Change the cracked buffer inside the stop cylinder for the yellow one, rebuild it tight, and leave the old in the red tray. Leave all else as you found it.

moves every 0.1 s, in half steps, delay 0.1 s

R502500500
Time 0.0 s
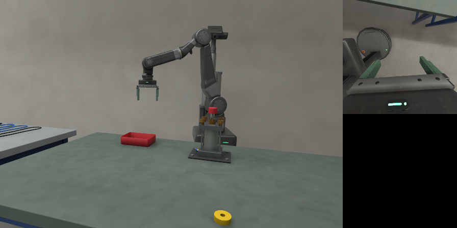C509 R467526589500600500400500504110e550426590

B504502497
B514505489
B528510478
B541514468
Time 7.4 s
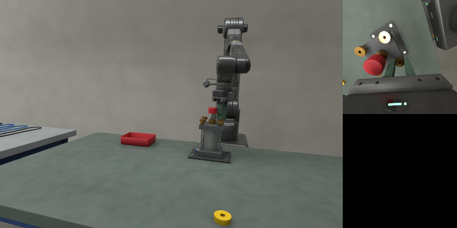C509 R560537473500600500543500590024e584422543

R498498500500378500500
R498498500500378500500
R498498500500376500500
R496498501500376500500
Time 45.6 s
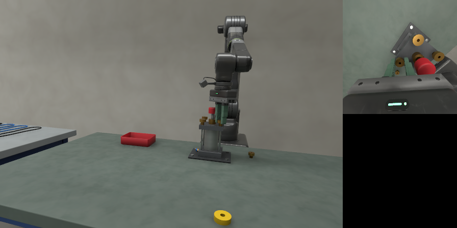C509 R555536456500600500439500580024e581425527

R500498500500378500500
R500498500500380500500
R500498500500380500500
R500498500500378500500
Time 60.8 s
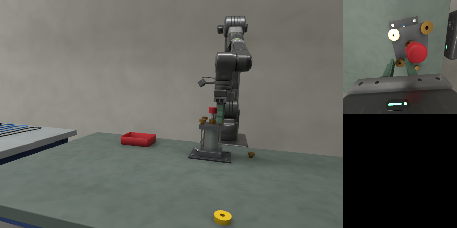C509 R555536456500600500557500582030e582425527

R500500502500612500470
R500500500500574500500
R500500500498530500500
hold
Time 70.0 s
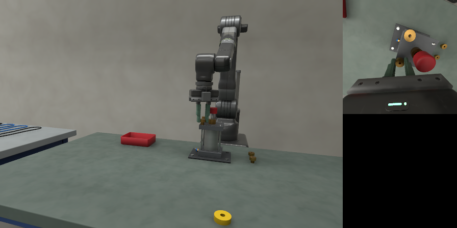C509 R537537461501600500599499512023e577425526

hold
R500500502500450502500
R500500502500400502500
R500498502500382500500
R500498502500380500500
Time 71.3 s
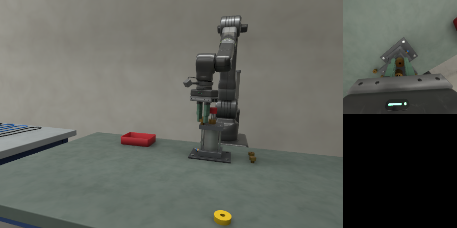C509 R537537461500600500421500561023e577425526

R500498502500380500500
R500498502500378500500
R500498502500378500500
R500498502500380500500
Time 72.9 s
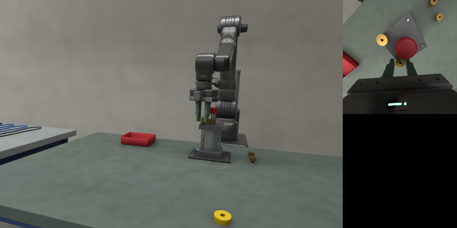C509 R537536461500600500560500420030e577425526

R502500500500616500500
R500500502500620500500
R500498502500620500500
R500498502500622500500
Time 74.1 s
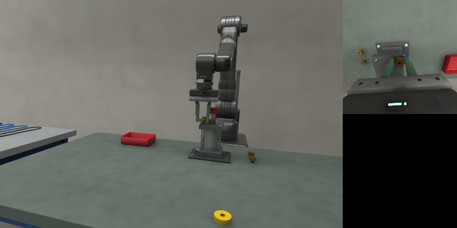C509 R537536461500600500410500544030e577425526

R500498502500620500500
R500498502498622500500
R502500502498622500500
R502500502500620500500
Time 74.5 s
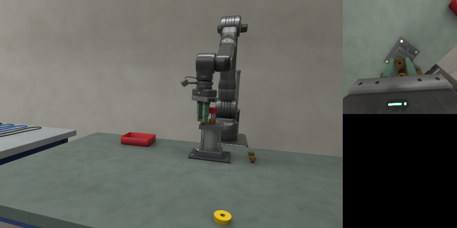C509 R537536461500600500478500598030e577425526

R500500500500620500500
R500498500500620500500
R500498502500622500500
R500500502498622500500
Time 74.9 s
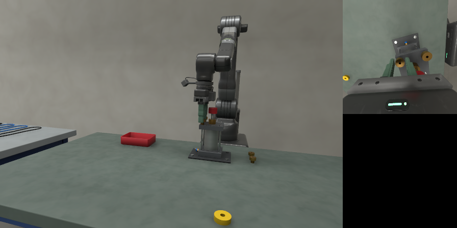C509 R537536461500600501562500578030e577425526

R500500502498620500500
R502498502500612500470
R502498500500572500500
R500500500500528500500
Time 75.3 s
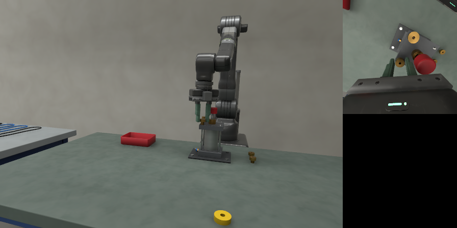C509 R537536461500600500599500515024e577425526

R500500502500506500500
hold
hold
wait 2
R500500502500450500500
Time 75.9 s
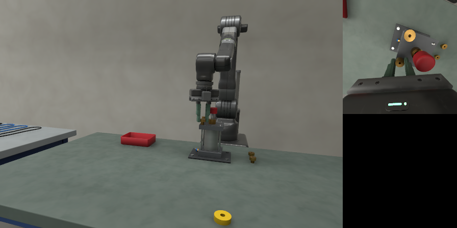C509 R537536461500600500599500512024e577425526

R500500502500400500500
R500500502500382500500
R500500502500380500500
R500500502500378500500
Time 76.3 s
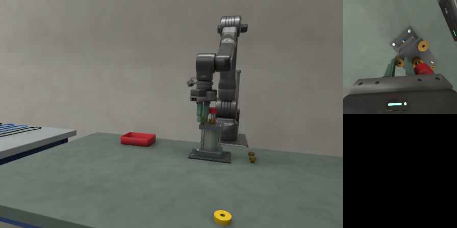C509 R537536461500600500561500580024e577425526

R500500502500380500500
R500500502500380500500
R500500502500378500500
R500500502500378500500
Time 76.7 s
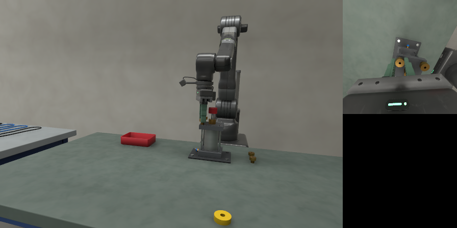C509 R537536461500600500465500594024e577425526

R500500502500380500500
R500500502500380500500
R500500502500378500500
R500500502500378500500
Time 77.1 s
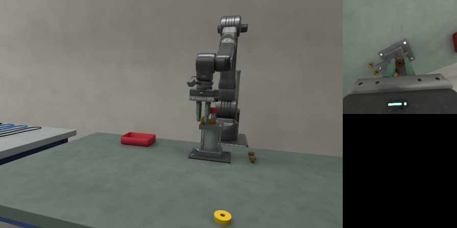C509 R537536461500600500409500542024e577425526

R500500502500380500500
R500500502500380500500
R500500502500380500500
R500500502500378500500
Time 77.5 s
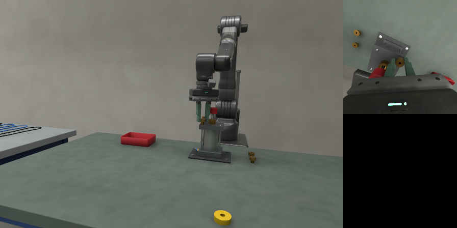C509 R537536461500600500410500455024e577425526

R498500502500378500500
R498498502500380500500
R498498502500380500500
R498498502500378500500
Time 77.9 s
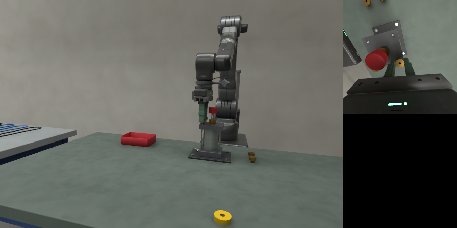C509 R538536461501600500479500402024e577425526

R498498502500378500500
R498498502500380500500
R498498502498388500510
R498498502498426500506
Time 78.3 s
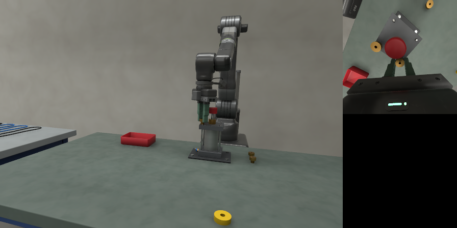C509 R537536461500600500567500426024e577425526

R498498502500478500500
R500500502500544500500
R500500500500596500500
R500498500500616500500
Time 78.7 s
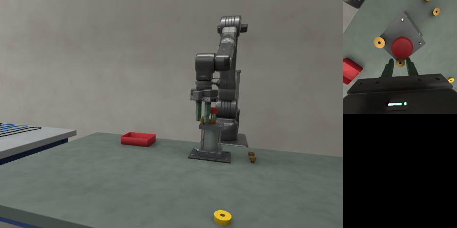C509 R537536461501600500542500409030e577425526

R500498500500620500500
R500500502500622500500
R500500502500622500500
R500500502500620500500
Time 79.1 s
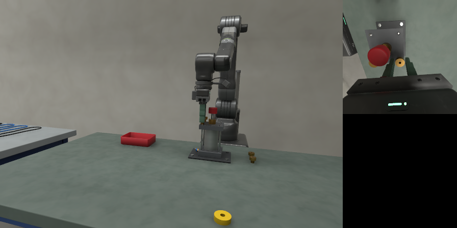C509 R537536461500600500446500416030e577425526

R502498500500620500500
R502498500500620500500
R500500502500620500500
R500500502500622500500
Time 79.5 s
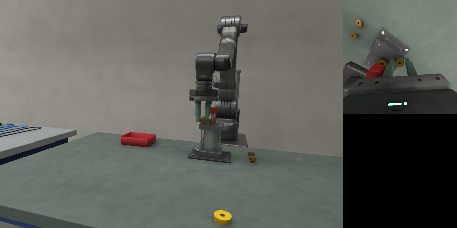C509 R537536461500600500402500478030e577425526

R500500502500622500500
R500500500500620500500
R500500502500620500500
R502498502500622500500
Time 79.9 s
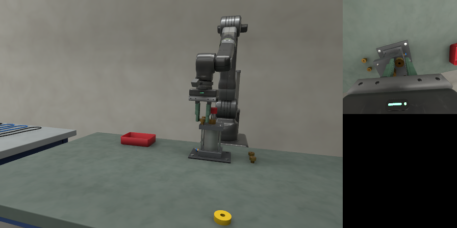C509 R537536461499600500422500563030e577425526

R502498502500622500500
R500500500500620500500
R500500500500620498500
R500500502498620500500
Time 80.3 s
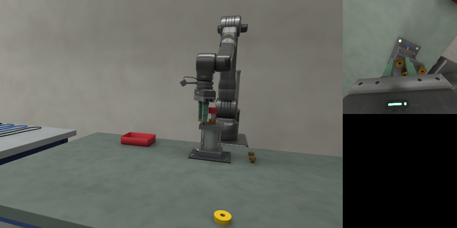C509 R537536461500600500500500600030e577425526

R500500502500620500500
R502500502500622500500
R500500500500622500500
R500498502500620500500
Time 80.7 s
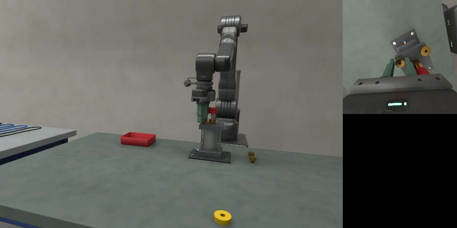C509 R537536461500600501578500562030e577425526

R500498502500612500470
R500498500498572500500
R500500500498530500500
hold
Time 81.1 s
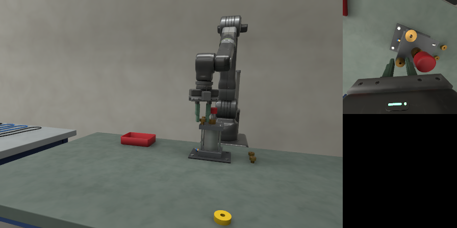C509 R537536461500600500599500512026e577425526

hold
hold
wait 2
R500500502500450502500
R500500502500400502500
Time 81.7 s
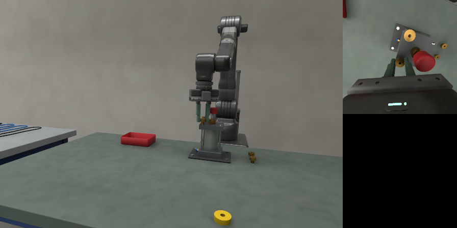C509 R537536461500600500597500525024e577425526

R500500502500380502500
R500500502500380502500
R500500502500378500500
R500500502500378500500
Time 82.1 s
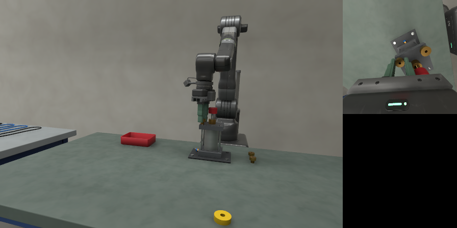C509 R537536461500600500541500591024e577425526

R500498502500380500500
R500498502500380500500
R500498502500378500500
R500498502500378500500
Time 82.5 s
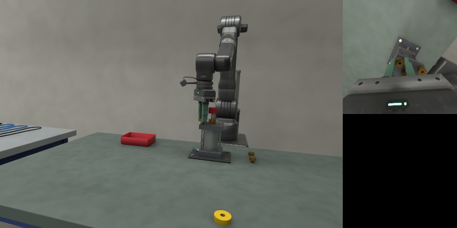C509 R537536461500600500455500589024e577425526

R500498502500380500500
R500498502500380500500
R500498502500378500500
R500498502500378500500
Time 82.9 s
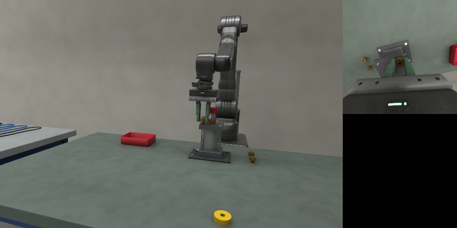C509 R537536461500600500400500509024e577425526

R500498502500380500500
R500498502500380500500
R500498502500378500500
R500498502500378500500
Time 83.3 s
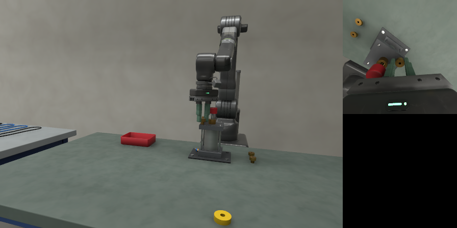C509 R537536461500600500423500436024e577425526

R500498502500380500500
R498498502500380500500
R498498502500378500500
R498498502500378500500
